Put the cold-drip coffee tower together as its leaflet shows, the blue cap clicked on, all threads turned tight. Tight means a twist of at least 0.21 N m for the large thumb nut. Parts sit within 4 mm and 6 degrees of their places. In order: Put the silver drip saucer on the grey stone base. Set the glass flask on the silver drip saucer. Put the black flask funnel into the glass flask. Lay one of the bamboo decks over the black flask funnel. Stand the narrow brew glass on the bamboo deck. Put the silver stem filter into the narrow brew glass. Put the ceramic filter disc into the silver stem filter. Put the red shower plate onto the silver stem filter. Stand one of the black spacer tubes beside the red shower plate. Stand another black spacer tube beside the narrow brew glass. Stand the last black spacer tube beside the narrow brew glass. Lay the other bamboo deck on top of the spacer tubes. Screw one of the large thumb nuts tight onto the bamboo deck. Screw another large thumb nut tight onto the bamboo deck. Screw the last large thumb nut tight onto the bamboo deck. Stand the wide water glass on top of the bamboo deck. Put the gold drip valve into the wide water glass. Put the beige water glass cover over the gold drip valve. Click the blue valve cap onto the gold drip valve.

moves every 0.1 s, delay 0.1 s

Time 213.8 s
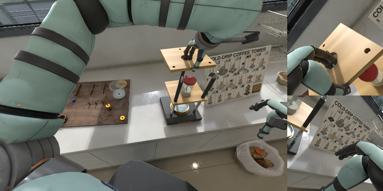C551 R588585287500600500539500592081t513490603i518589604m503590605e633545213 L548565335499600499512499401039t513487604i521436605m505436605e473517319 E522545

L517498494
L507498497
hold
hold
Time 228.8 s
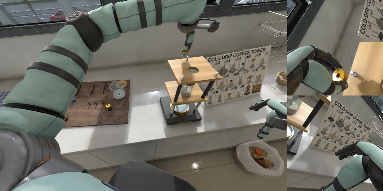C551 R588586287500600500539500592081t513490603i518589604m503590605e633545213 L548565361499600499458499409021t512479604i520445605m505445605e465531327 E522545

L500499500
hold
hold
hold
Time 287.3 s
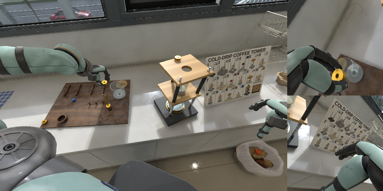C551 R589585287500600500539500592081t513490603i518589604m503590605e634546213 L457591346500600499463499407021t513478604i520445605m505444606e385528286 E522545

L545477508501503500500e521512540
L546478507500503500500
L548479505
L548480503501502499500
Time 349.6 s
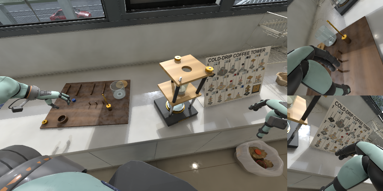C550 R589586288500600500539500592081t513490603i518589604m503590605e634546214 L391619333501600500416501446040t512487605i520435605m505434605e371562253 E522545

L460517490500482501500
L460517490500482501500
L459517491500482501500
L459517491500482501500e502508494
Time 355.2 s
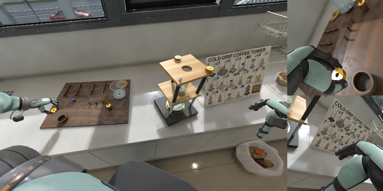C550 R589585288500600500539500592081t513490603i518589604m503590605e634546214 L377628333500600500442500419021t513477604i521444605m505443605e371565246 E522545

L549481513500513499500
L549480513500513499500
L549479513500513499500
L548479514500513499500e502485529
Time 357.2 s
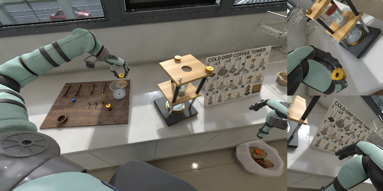C551 R589586287500600500539500592081t513490603i518589604m503590605e633546213 L476590355500600499403499476021t513477604i521444605m505443605e394556307 E522545

L547478487501488499500
L545479484500485499500
L542481482500483499500
L539482481500482499500
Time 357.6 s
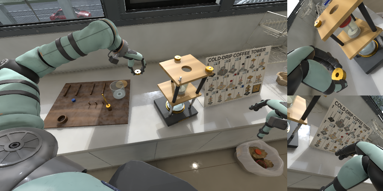C551 R589585287500600500539500592081t513490603i518589604m503590605e633546213 L496582349500600499410499457021t513477604i521444605m505443605e406554317 E522545

L536482480500481499500
L534483480500481500500
L534484481500482500500
L534484481500482499500
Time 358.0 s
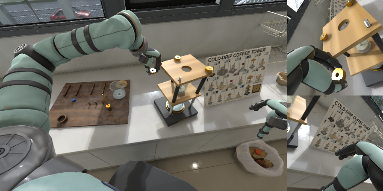C551 R589585287500600500539500592081t513490603i518589604m503590605e633546213 L513575341500600499425499433021t513477604i521444605m505443605e420548325 E522545

L533484481500481499500
L533484481500482500500
L533484481500482500500
L529485482500484500500e544477499
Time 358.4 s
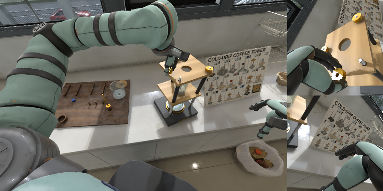C551 R589586287500600500539500592081t513490603i518589604m503590605e633546213 L528568333500600499447499415021t513477604i521444605m505443605e439536329 E522545

L522488486500488499500e534483497
L513492492501492499500
L504496496
hold
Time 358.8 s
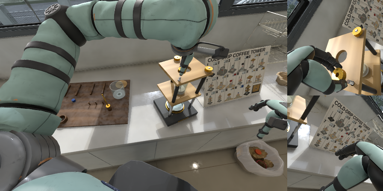C550 R588586287500600500539500592081t513490603i518589604m503590605e633546213 L536565328500600500461500408021t513477604i521444605m505443605e454527328 E522545

hold
hold
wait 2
L497499499
hold
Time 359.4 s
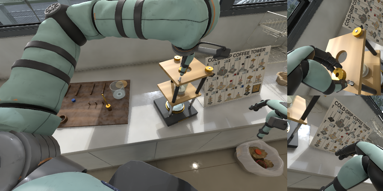C550 R589586287500600500539500592081t513490603i518589604m503590605e633546213 L536565328500600500461500408021t513477604i521444605m505443605e455527327 E522545

hold
hold
Lt502486496i498508498m500507498
hold
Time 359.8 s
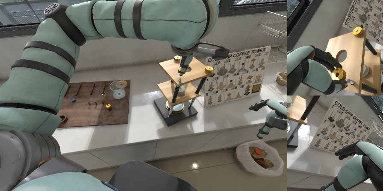C551 R589586287500600500539500592081t513490603i518589604m503590605e633546213 L536565328501600500461500408021t513477604i521444605m505443605e454527327 E522545

L498499497500500499500
L497499495
L497499496500500499500
hold
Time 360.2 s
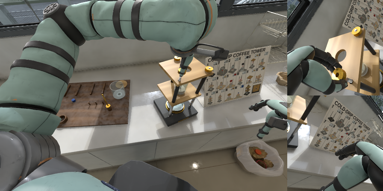C551 R589586287500600500539500592081t513490603i518589604m503590605e633546213 L536565327501600500461501408021t513477604i520444605m505443605e454527327 E522545

L499498499
hold
hold
L499502499501500500500
L499506499
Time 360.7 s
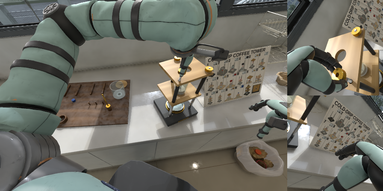C550 R589586287500600500539500592081t513490603i518589604m503590605e633546213 L536565327502600500461501408021t513477604i520444605m505443605e454527327 E522545

L498507500501500500500
L498506500
L499505499501500500500
L499504499
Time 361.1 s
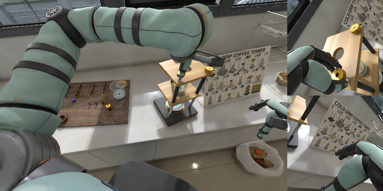C551 R589586287500600500539500592081t513490603i518589604m503590605e633546213 L536569327502600502461502408021t513477604i520444605m505443605e454529328 E522545

L499504499
L499505499
L499506499t500486496
L499505500
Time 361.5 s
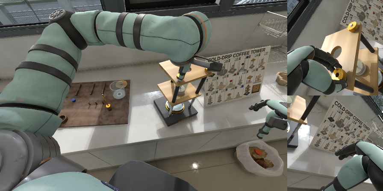C550 R589586287500600500539500592081t513490603i518589604m503590605e633546213 L536571327502600502461503408021t513477604i520444605m505443605e454530328 E522545

hold
L498500500
hold
hold
L499500501499511501500
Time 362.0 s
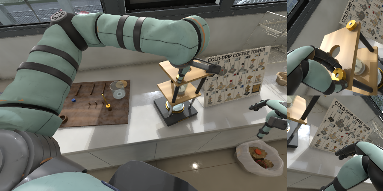C550 R589586287500600500539500592081t513490603i518589604m503590605e633546213 L536572327502600502461503408021t513478604i520445605m505443605e454531329 E522545

L499500501498524501500
L498500501498538501500e478539506
L498500501499549500500
L498500501500554499500
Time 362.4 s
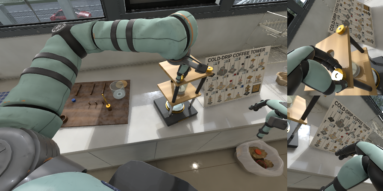C550 R589586287500600500539500592081t513490603i518589604m503590605e633546214 L536572327500600500432500426021t513478604i520445605m505443605e449540331 E522545

L498499501500551499500
L499497501500532499500
L500496501500512499500
hold
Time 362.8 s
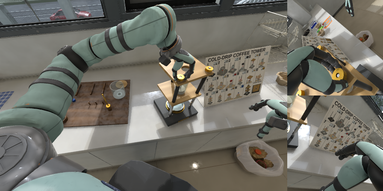C550 R589586287500600500539500592081t513490603i518589604m503590605e633546213 L536572327500600499401500485021t514478605i520445605m505444605e444553331 E522545

L499497500
Lt497485496m500505499
hold
L500497501t498488497i499505498m500504498
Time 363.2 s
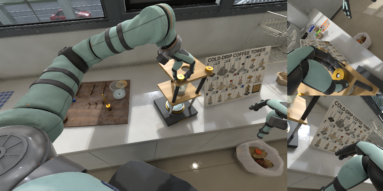C550 R589586287500600500539500592081t513490603i518589604m503590605e633546213 L536572327500600499401500487021t514478605i520445605m505444605e444553331 E522545

L504498507501498500500t500496499i500502499m500501499
L509500513501496500500t501500500i500499500m500499500
L512500513500496500500t500499500i500498501m500497501
L513500508500497500500t501497500i500496501m500496501
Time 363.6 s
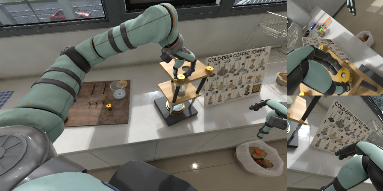C550 R589585287500600500539500592081t513490603i518589604m503590605e634546214 L538572331500600500401500483027t513485605i520445605m505444605e446553331 E522545

L513499502500496500500t501497499i500496500m500496500
L512498497500496499500t502500499i500493500m500494500e512502500
L510497494501496499500t503504499i500492500m500493500e511503500
L507498493501496499500
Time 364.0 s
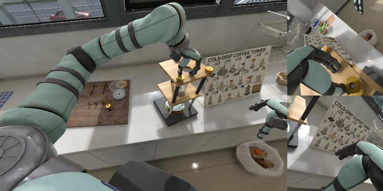C551 R588586287500600500539500592081t513490603i518589604m503590605e633546213 L543573332500600499402500478034t510485605i520439605m505439605e450553330 E522545

L505498491500496500500
L503497489500496500500t509501500
L500497488500496500500t512501501
L496497487500495500500t514503501
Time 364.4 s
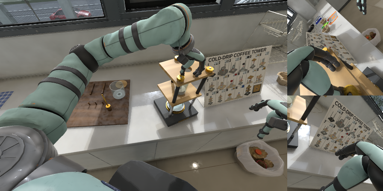C551 R588586287500600500539500592081t513490603i518589604m503590605e633545212 L545573329500600500404500473036t505483603i520435606m505435605e453552330 E522545

L491498488500495500500t514508502
L487499492500496500500t510512501
L486499498500496499500t505513501
L487499503500495499500t501510500
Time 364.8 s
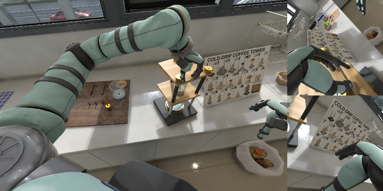C550 R588585287500600500539500592081t513490603i518589604m503590605e633545213 L542572327500600500406500467039t521486604i520435606m505435605e450551331 E522545

L491499505499496500500t499506500
L494499506499497501500t494500501
L496499506500496500500t493496501
L498498507501496500500t494494500
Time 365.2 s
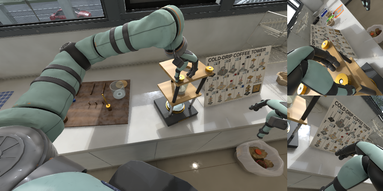C551 R589586287500600500539500592081t513490603i518589604m503590605e633546213 L539573329500600499408500461047t519494605i520435606m505435605e447550331 E522545

L501498508500496500500t493492500
L504499509500496500500t493490499
L507499508500496500500t494488499
L510499505500497500500t498487499
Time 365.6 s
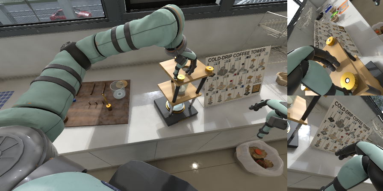C550 R589585287500600500539500592081t513490603i518589604m503590605e634546213 L540573333500600499410500456046t510494604i520435606m505435605e448550331 E522545

L511498500500497500500t502488499
L509498496501496500500t504492500
L506498493501496500500t505496500
L503498491500496499500t505500501
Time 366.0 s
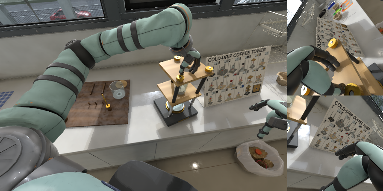C551 R588586287500600500539500592081t513490603i518589604m503590605e633545213 L543573333500600500413500451033t508480603i520435606m505435605e451549330 E522545

L500499491500496499500t506503501
L497499490500496500500t506506501
L494499490500496500500t506510502
L491500491500496500500t505514502
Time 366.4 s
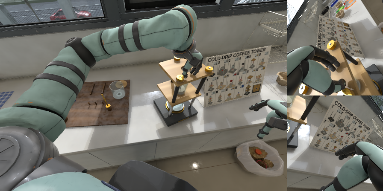C551 R588586287499600500539500592081t513490603i518589604m503590605e633545213 L544572330500600499416500446027t513474603i520435606m505435605e452547330 E522545

L488500494500496500500t502516502
L486500497500496500500t498517501
L486499502500496500500t495515500
L489499505500497500500t494510500
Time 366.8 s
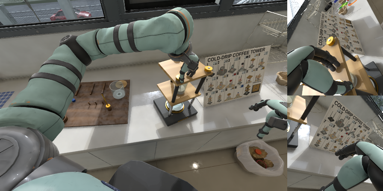C550 R588586287500600500539500592081t513490603i518589604m503590605e633546214 L540573328500600500420500441041t520488605i520435606m505435605e450545331 E522545

L493499507500497500500t493505500
L496499508500496500500t495499500
L499499508500496500500t498494500
L502498508500496500500t499491500
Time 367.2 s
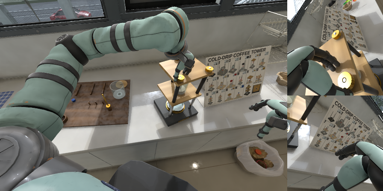C551 R589586287500600500539500592081t513490603i518589604m503590605e633546213 L538573331500600499423500436049t512496604i520435606m505435605e448545330 E522545

L504498507500496500500t500490500
L507499506501497500500t502487500
L509499504501497500500t504486500
L510499500500496500500t506487500
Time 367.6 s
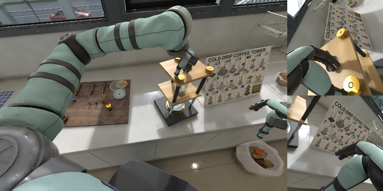C551 R589585287500600500539500592081t513490603i518589604m503590605e634546213 L540573335500600500426500432044t507492604i520435606m505435605e450544331 E522545

L509498495500495500500t506492499
L507498492500496500500t508494500
L503498490500496500500t507499500
L499499490500496499500t505503501
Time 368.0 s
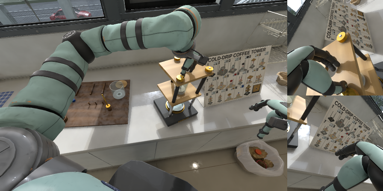C551 R588586287500600500539500592081t513490603i518589604m503590605e633545213 L543573333500600499431499428030t513478603i520435606m505435605e453543330 E522545

L496499490501496499500t503507501
L493500491501496500500t501510501
L490500492500496500500t499512501
L488500494500497500500t496514501
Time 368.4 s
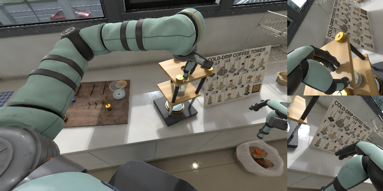C551 R588586287499600500539500592081t513490603i518589604m503590605e633545213 L542573330501600500435500424030t520477603i520435606m505435605e454540330 E522545

L487499498500497500500t494514501
L487499502500496500500t492511501
L489499506500496500500t491507500e496502500
L492499508500497500500t491501500e495505501
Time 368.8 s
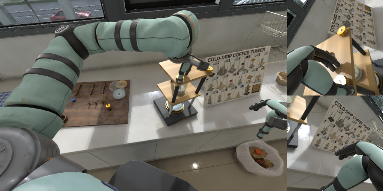C550 R588585287500600500539500592081t513490603i518589604m503590605e633546214 L538573330501600500440500420046t516494605i520435606m505435605e451539330 E522545

L496499509500497500500t494497499
L499499509500496500500t496495500
L502498508500496500500t499494500
L505499506500496500500t501493500
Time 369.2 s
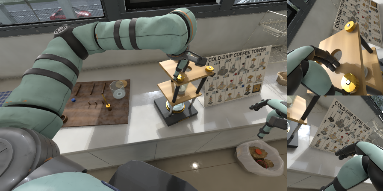C551 R589585287500600500539500592081t513490603i518589604m503590605e633545213 L537573334501600500444500417047t508494604i520435606m505435605e450539330 E522545

L507499505500496500500t504492500
L508499502500496500500t506491500
L509499499500496500500t509492500
L508499495501496500500t510495501
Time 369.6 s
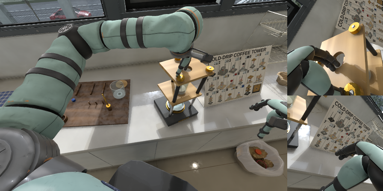C551 R589585287500600500539500592081t513490603i518589604m503590605e634545213 L540573336500600499449499414039t505486603i520435606m505435605e454539330 E522545

L506499491501496500500t510499501
L503499488500496500500t509503501
L499499487500496500500t507507501
L495499488500496500500t505510501
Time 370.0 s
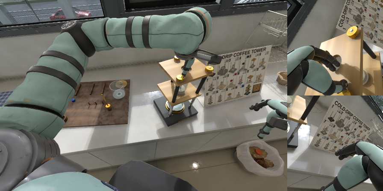C551 R588585287500600500539500592081t513490603i518589604m503590605e633545213 L541573333500600499455500411030t515477603i520435606m505435605e457536329 E522545

L492500490500497500500t501512501
L489500492500497500500t497512501
L488499495500496500500t496511501
L489499498500496500500t494507501
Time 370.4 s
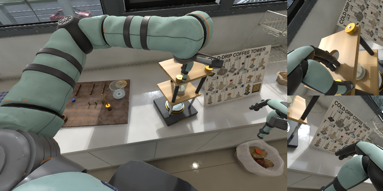C551 R588585287499600500539500592081t513490603i518589604m503590605e633545213 L539573330500600500460500408040t521487604i520435606m505435605e456534329 E522545

L492499500t493504500
Lt493500500
Lt493498500
Lt494496500
